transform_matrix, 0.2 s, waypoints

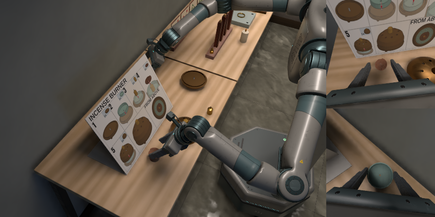R 822 94 828, 54 29 -79, 48 -88 0, 96. L 574 541 876, 56 -10 -83, -18 -98 0, 75. Camera 370 1192 1867, 19 -65 -74, -95 -30 3
right matrix: 0.694 0.481 0.536 0.822 0.383 -0.877 0.292 0.094 0.610 0.003 -0.792 0.828; gripper: 0.096
left matrix: 0.812 -0.176 0.556 0.574 -0.145 -0.984 -0.100 0.541 0.565 0.001 -0.825 0.876; gripper: 0.075

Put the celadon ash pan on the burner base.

right matrix: 0.683 0.491 0.542 0.812 0.390 -0.871 0.298 0.091 0.618 0.008 -0.786 0.848; gripper: 0.091
left matrix: 0.811 -0.174 0.559 0.575 -0.141 -0.985 -0.102 0.542 0.568 0.004 -0.823 0.877
